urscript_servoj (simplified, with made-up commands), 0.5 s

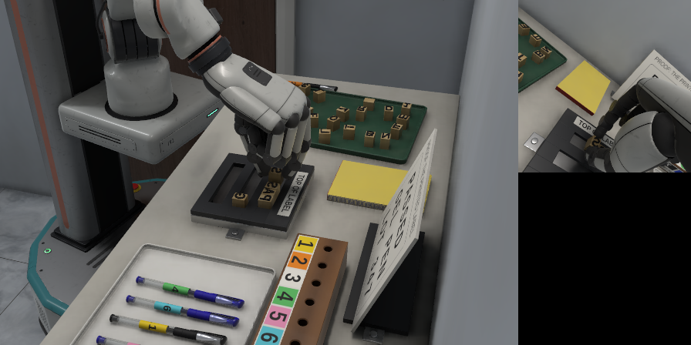R joints 39 14 96 24 60 -91, 600 -281 57, 4 -1 -100, 97 26 4, 3, tips 30 47 177, 30 84 178, 7 57 90, -14 54 83, -30 54 78. Torso joints 295. Camera 1029 -981 598, -46 70 -55, 84 54 -2
servoj([0.6875, 0.2496, 1.6715, 0.4194, 1.0473, -1.5938])
rq_move(250)
set_thumb([0.030, 0.047, 0.177])
set_index([0.030, 0.084, 0.178])
set_middle([0.007, 0.057, 0.090])
set_ring([-0.014, 0.054, 0.083])
set_little([-0.030, 0.054, 0.078])
set_torso([0.295])

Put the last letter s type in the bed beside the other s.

servoj([0.6863, 0.2653, 1.6583, 0.4116, 1.0506, -1.6106])
rq_move(255)
set_thumb([0.031, 0.052, 0.176])
set_index([0.030, 0.080, 0.177])
